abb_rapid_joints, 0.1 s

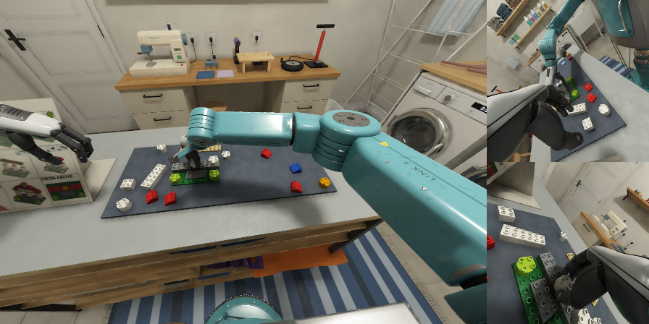R joints 92 2 -91 77 53 -62 55, 560 110 912, 1 3 -100, 87 49 2, 23, tips 14 28 124, 24 66 125, 6 66 124. L joints 74 62 -38 81 108 -100 -59, 488 377 1034, 0 0 -100, -17 98 0, 42, tips 15 -18 124, 24 -75 125, 6 -76 125. Torso joints 262. Base. Head -7 47. Camera 164 -10 1316, 68 -8 -73, -12 -99 0
T_ROB_R: MoveAbsJ [92.1,1.8,-91.0,77.2,53.2,-61.5,55.1], vmax, fine, tool0;
T_ROB_R: g_MoveTo 23.4;
T_ROB_R: Set_thumb [14.3,27.6,123.8];
T_ROB_R: Set_index [24.2,65.6,124.5];
T_ROB_R: Set_middle [5.7,66.3,124.1];
T_ROB_L: MoveAbsJ [74.4,62.0,-38.3,81.1,107.5,-99.8,-59.1], vmax, fine, tool0;
T_ROB_L: g_MoveTo 42.5;
T_ROB_L: Set_thumb [14.7,-18.2,124.2];
T_ROB_L: Set_index [24.0,-75.5,125.3];
T_ROB_L: Set_middle [6.2,-75.8,125.0];
Set_torso [261.8];
Set_base [0.0,0.0,0.0];
Set_head [-6.9,47.1];

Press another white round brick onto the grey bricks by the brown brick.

T_ROB_R: MoveAbsJ [91.7,0.6,-91.8,75.6,53.1,-61.9,54.4], vmax, fine, tool0;
T_ROB_R: g_MoveTo 8.4;
T_ROB_R: Set_thumb [17.2,52.5,114.8];
T_ROB_R: Set_index [22.3,55.5,121.5];
T_ROB_R: Set_middle [5.5,55.0,119.9];
T_ROB_L: MoveAbsJ [66.2,65.4,-37.5,90.2,108.8,-92.4,-57.2], vmax, fine, tool0;
T_ROB_L: g_MoveTo 45.7;
T_ROB_L: Set_thumb [14.7,-16.5,124.2];
T_ROB_L: Set_index [24.0,-77.1,125.3];
T_ROB_L: Set_middle [6.2,-77.5,125.0];
Set_head [-6.7,47.1];
